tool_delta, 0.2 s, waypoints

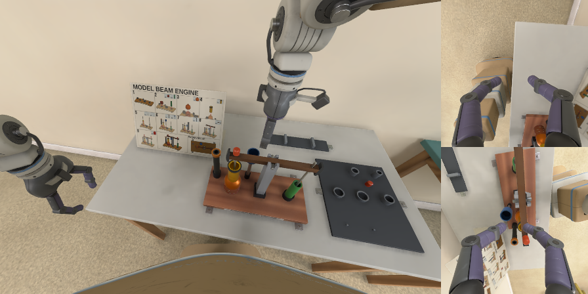R 115 308 278, 0 100 1, -33 1 -94, 29, tips 0 -23 146, 0 23 147. L -371 434 173, 0 100 0, 8 0 100, 47, tips 0 32 146, 0 -31 147. Base. Head 0 52. Camera 1386, 0 79 62, 100 0 0

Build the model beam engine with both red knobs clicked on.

R629437538500501500501t500500500i500500500 L500500500500499500501t500500500i500499500 B500500499 E499500
